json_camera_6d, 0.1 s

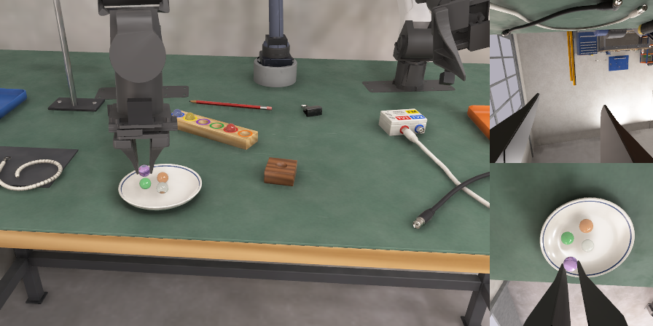R -141 3 684, -2 94 34, 98 -4 19, 15. L 399 -157 807, 8 65 -76, 97 -24 -10, 75. Camera 395, 1 -87 -49
{"right": {"position": [-0.141, 0.003, 0.684], "rotation": [-0.191, -0.339, 0.921, 0.981, -0.044, 0.188], "gripper": 0.015}, "left": {"position": [0.399, -0.157, 0.807], "rotation": [0.247, 0.723, 0.645, 0.966, -0.238, -0.103], "gripper": 0.075}}

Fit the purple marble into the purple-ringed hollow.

{"right": {"position": [-0.113, -0.025, 0.696], "rotation": [-0.244, -0.277, 0.929, 0.964, 0.037, 0.264], "gripper": 0.005}, "left": {"position": [0.399, -0.157, 0.807], "rotation": [0.247, 0.723, 0.645, 0.966, -0.238, -0.102], "gripper": 0.075}}
